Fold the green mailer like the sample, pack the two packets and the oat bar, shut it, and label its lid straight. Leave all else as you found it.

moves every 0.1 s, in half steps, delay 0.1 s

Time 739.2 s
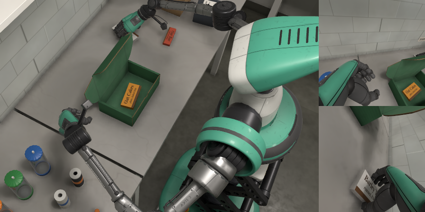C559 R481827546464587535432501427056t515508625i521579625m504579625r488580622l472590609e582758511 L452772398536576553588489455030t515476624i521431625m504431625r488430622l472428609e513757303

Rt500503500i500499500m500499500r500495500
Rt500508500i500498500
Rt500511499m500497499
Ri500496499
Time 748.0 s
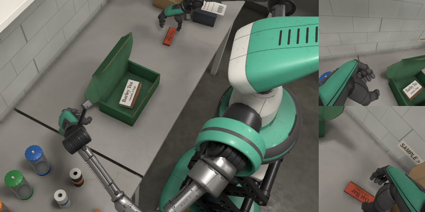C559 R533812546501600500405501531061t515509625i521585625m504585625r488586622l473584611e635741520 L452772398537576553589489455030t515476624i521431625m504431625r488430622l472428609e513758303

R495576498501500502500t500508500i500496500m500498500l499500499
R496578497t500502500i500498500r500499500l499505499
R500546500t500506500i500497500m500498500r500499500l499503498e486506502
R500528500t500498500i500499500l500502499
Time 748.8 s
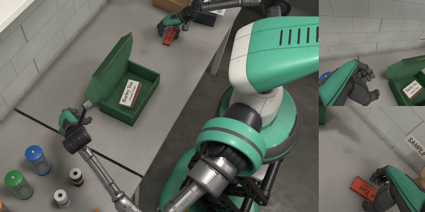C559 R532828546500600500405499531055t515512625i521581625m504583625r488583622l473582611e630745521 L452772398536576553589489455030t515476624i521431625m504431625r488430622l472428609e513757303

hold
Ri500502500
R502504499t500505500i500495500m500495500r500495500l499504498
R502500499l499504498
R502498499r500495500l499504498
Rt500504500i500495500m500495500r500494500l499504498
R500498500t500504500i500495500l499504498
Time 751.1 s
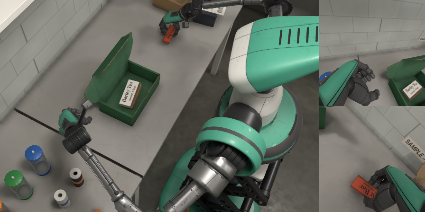C559 R532821546500600500405500531032t515521625i521568626m504567626r488567621l472590609e632743520 L452772398537576553588489455030t515476624i521431625m504431625r488430622l472428609e513757303

R498462414
R499484387
R498486385
R498486385
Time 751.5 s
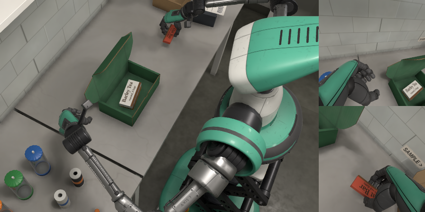C559 R532811532500600500405500530032t515521625i521568626m504567626r488567621l472590609e637740519 L452772398537576553588489455030t515476624i521431625m504431625r488430622l472428609e513757303

R498486385500498500500
R500486385
R498486385
R493486388497498499500
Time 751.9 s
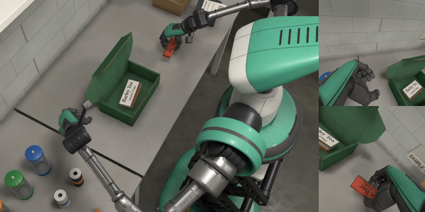C559 R532808507499600501404499529032t515521625i521568626m504567626r488567621l472590609e636741520 L452772398537576553588489455030t515476624i521431625m504431625r488430622l472428609e513757303

R485486390e448516512
R464486398499498498500
R443484405500498500500
R432486411
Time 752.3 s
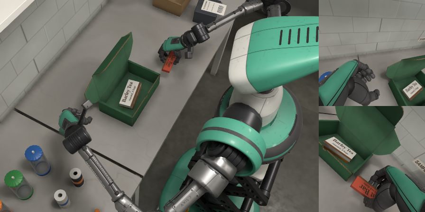C559 R528805488500600500404500528032t515521625i521568626m504567626r488567621l472590609e627744521 L452772398536576553588489455030t515476624i521431625m504431625r488430622l472428609e513757303

R429484412500498500500
R429484412e374524483
R428484410500498500500e376516473
R429486412e382514464
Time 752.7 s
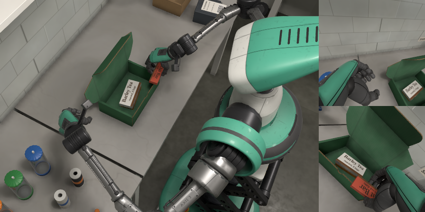C559 R514802470500600500404500528032t515521625i521568626m504567626r488567621l472590609e603750520 L452772398536576553589489455030t515476624i521431625m504431625r488430622l472428609e513757303

R428488419501498502500e392512456
R423504451501498502500
R421524485
R432552511
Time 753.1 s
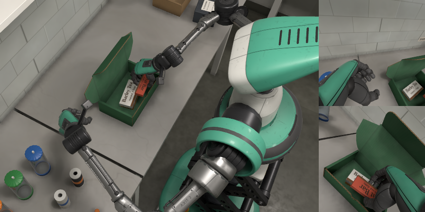C559 R500801455500600501404500526032t515521625i521568626m504567626r488567621l472590609e581753512 L452772398537576553589489455030t515476624i521431625m504431625r488430622l472428609e513758303

R450572520
R473566518
R491544509
R500526504
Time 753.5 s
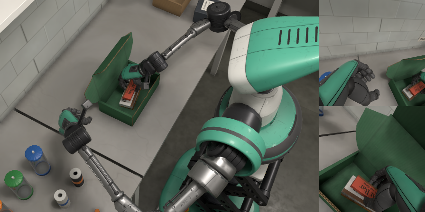C559 R489812457500600500404500526032t515521625i521568626m504567626r488567621l472590609e576758508 L452772398536576553589489455030t515476624i521431625m504431625r488430622l472428609e513758303

R503522501t501507499i499496499m500497499
R501514502t500502500i500499500m500499500
Rt500499500i500501500m500501500r500501500
Rt500499500i500501500m500502500r500502500l500501499
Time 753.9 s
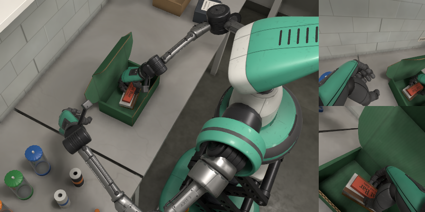C559 R489817457500600500403500526032t516520625i521568626m504567626r488567621l472590609e577760507 L452772398536576553589489455030t515476624i521431625m504431625r488430622l472428609e513758303

Rt500498500i500502500m500502500r500503500l500502499
Rt500498500i500503500m500503500r500503500l500504499
Rt500495500i500507500m500507500r500507500
Rt500494500i500509500m500510500r500510500l500505498
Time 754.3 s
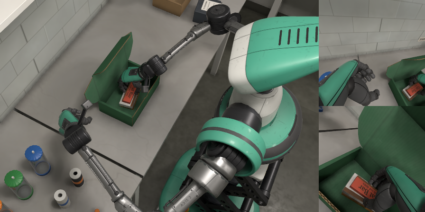C559 R488817457499600500403499526037t515518625i521571626m504570626r488570621l472592608e577760507 L452772398536576553589489455030t515476624i521431625m504431625r488430622l472428609e513758303

Rt500497500
Rl500501500
Rl500498501
Rl500497501
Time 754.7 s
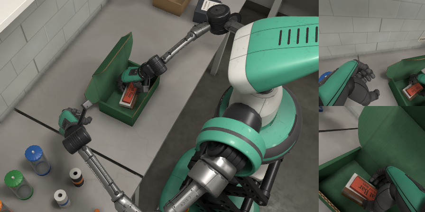C559 R488817457499600500403499526051t515514625i521579626m504580626r488580621l472597606e577760508 L452772398537576553588489455030t515476624i521431625m504431625r488430622l472428609e513758303

Rl500497501
Rl500497501
Rl500498501
Rl499502500
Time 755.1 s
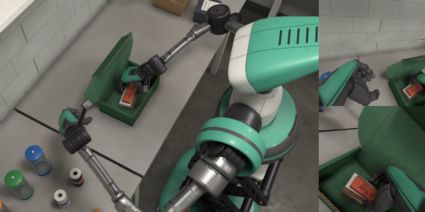C559 R488817457499600500403499526051t515514625i521579626m504580626r488580621l473590609e577760508 L452772398537576553588489455030t515476624i521431625m504431625r488430622l472428609e513758303

Rl499499500
Rl500497500
Rl500494500
Rl499499499
Rl499500499
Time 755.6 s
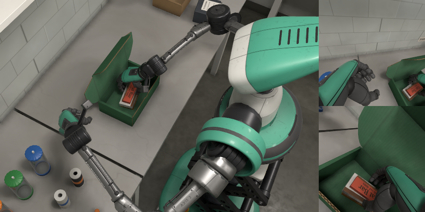C559 R488817457499600500403499526051t515514625i521579626m504580626r488580621l473583611e577760508 L452772398536576553588489455030t515476624i521431625m504431625r488430622l472428609e513758303

Rl500500499
R504478498e498484505 L510498522
R511438495e499468512 L529498559
R525406488e502460514 L541496589500502500500
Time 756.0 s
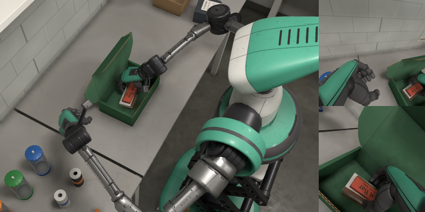C559 R489816457500600500403499526051t515514625i521579626m504580626r488580621l473582609e577759508 L452772399536576553589489455030t515476624i521431625m504431625r488430622l472428609e513758303

R543402479e508464516 L541496598
R559414494493502499500t500506500i500495500m500494500r500495500l500495500e531470527 L508494585
R570430526480508501500t500510500r500490500l500490500e575476544 L457494563
R576442556470512503500t500505499i500494499m500494499r500495500l500495500e615478553 L425498547
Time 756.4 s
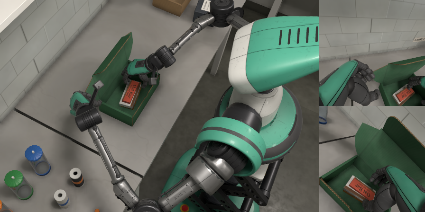C559 R496798455499600499404499527048t515515625i521578626m504578626r488579621l473581609e579752512 L459771417537576553588489454030t515476624i521431625m504431625r488430622l472428609e507763314

R580448568464512504500t500505499i500494499m500494499r500495500l500495500e637474549 L430512543
R571450573464512504500i500497499m500498499e640472537 L455520535
R554450576464512504500t501514497i500494499m501497499e630470521 L477512518
R527452583465512506500t500502500i500498500m500499500e609468510
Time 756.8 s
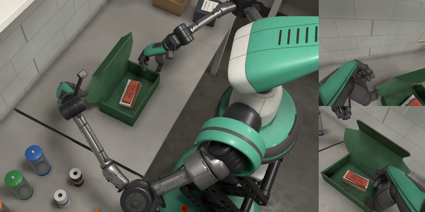C559 R511787466495597478406503534033t515523624i521571625m504571625r488571621l473573609e604747521 L446773426538576552588489453030t515476624i521431625m504431625r488430622l472428609e501765328

R498456592466512508500t500506499i500497500m500497500
R475458601467512509500t499495502i500502501m500499501
R468462604465512510500t500503500i500499500m500499500
R465462603467512509500t499496501i500501501m500501500
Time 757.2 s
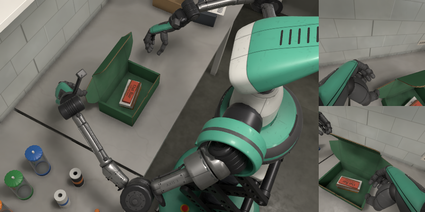C559 R512778483488589457409507540025t516529623i521568625m504569625r488570621l473572609e621742522 L445774426537576553588489454030t515476624i521431625m504431625r488430622l472428609e501764328

R463462602469512509500
R451470592477510507500
R434482581487506504500t500498500
R424498559
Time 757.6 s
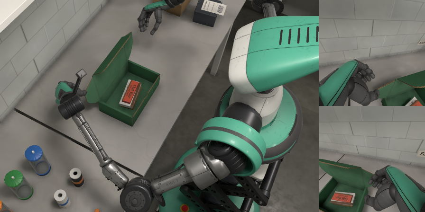C559 R504770502479577440411511545029t515525624i521569626m504569625r488570621l473572609e621743522 L445774426537576553588489454030t515476624i521431625m504431625r488430622l472428609e500764328

R424514537
R443520516
R473512504
hold
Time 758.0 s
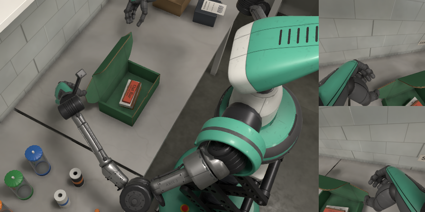C559 R489772511478576438412511545030t515524624i521569626m504570625r488570621l473572609e605747521 L445774426537576553588489454030t515476624i521431625m504431625r488430622l472428609e500764328

hold
R501500497
hold
hold
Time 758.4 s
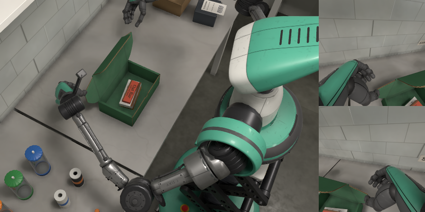C559 R489772511478576439412511546030t515524624i521569626m504570625r488570621l473572609e606746521 L445774426537576553588489454030t515476624i521431625m504431625r488430622l472428609e501764328

R499500498
L500498500
hold
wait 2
R490524480i500498499r500497500l500497500e496500500 L512526516r500503500l500503500
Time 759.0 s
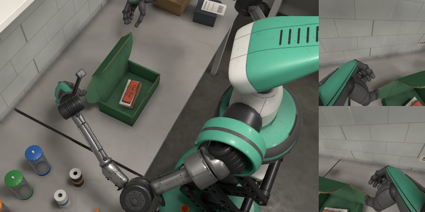C559 R489772511478576439412511546030t515524624i521569626m504570625r488570621l473572609e605747521 L445774426537576553588489454030t515476624i521431625m504431625r488430622l472428609e500764328

R482548462t501505499i500496499m500499500r500493500l500493500 L525550533502498499500t500496500i500501500m500501500r500505500l500505500
R482554458t500502500i500497500m500498500r500499500l500498500 L529556537t500499500m500502500r500502500l500502500
R488540470t500503500i500497500m500495500r500495500l500495500 L520540528t500496500i500503500m500505500r500505500l500505500
R492530475t500502500i500496500r500495500l500495500 L516530523t500497500i500503500r500505500l500505500
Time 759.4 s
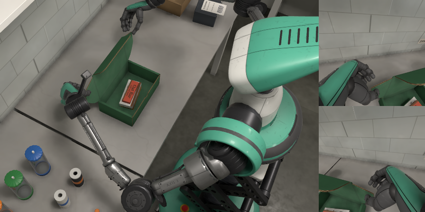C559 R486779505478576439412511545025t515527624i521566625m504569625r488565621l472567609e604748521 L449781431537576554588489455027t515474624i521431625m504432625r488434622l472432609e502768329

R495526476t500503500i500496500m500495500r500495500 L514526520t500497500i500503500m500505500l500505500
R497518484t500503500i500496500m500495500r500495500l500495500 L509518514t500497500i500503500m500505500r500505500l500506500
Rt500503500i500496500m500495500r500495500l500495500 Lt499497500i500503500m500505500r500505500l500505500
Rt500503500i500496500m500495500r500495500l500495500 Lt499497500i500503500m500505500r500505500l500506500
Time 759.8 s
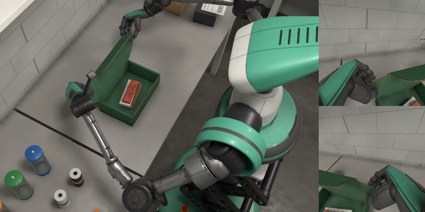C559 R485785501478576439412511545016t515530624i521561625m504562625r488559622l472561609e603750520 L451786435537576554588489455018t516470624i521436625m504439625r488441622l472439609e503771331

R502500499502502499500t500503500i500496500m500495500r500495500l500494500 L502498499498498501500t500496500i500503500m500505500r500505500l500506500
R505498497502514499500t500503500i500496500m500495500r500495500l500494500 L507498497497486499500t500496500i500504500m500505500r500505500l500506500
R510498493504528498500t500503500i500495500m500495500r500495500 L511498495496472502500t500496500m500505500r500505500
R514496491504536498500t500504500i500495500m500495500r500497500 L515498495496464502500t500496500i500504500m500505500r500503500l501502500
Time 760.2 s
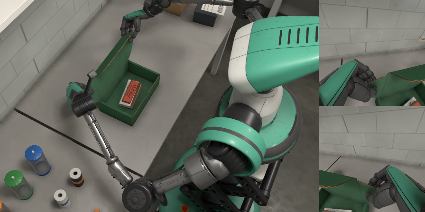C559 R485785501476577440413511548008t515533624i521557625m504556625r488554622l472555609e603750520 L451786435535576554590489458009t515466624i521439625m504444625r488446622l472445609e503770330

R513496489504538498500t500504500i500495500m500496500r500500499 L515498495496462502500t500501500i500504500m500504500r500501500
R513498489503538496500t500501500i500499500m500499500r500498499l500499500 L516498497496462502500i500504500
R512498488503538496500t501508497i499497498m500499498l500498500 L516500497496462502500i500504500m500501500
R511498486503536496500t502516494i499494496m500497497r501496498 L518500500497462499500i500504500r500501499
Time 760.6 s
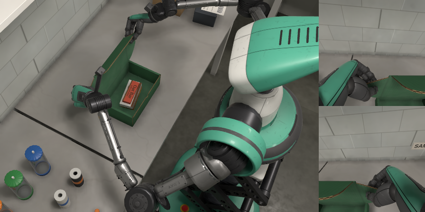C559 R487785500463578450428511569002t515535624i521552626m504552626r487554622l472552609e607748521 L454786434519578559598490482005t514467624i521444625m504449626r487447623l473447609e505771327

R510498484501536497500t503519492i499492496m501496497r501494498 L519500502496462497500i500504500
R507498483500538496500t503517494m501495498r501494497e481500498 L520498504496462497500t501494499i500501499m500502499r500503499l500503500
R507498481500540496500l501499500e474502497 L520498504496462497500t502486496i500504498m500504498r501504498
R507498481499538494500r501493497e466502494 L520498506496464497500t503479493i499507497m500506497r501506497
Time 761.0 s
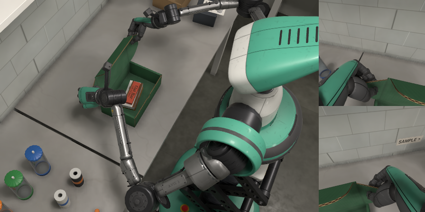C559 R489784498453580461448511585000t514537623i520550624m504553625r487555623l472551609e606748521 L456786434504580561599489508003t514467624i521448625m504449626r487445623l473448610e505774330

R505498478497538495500t504516494i500492497m500495498r501495498 L521498507498462496500i499506497m500507496r501507497
R504498476497538495500t503516494l500499500 L521498512499462494500i500506498m501509496l501501499
R502498472496538497500 L523500516499462494500t503482494l502501500
R501498470496538497500 L524500517499464494500
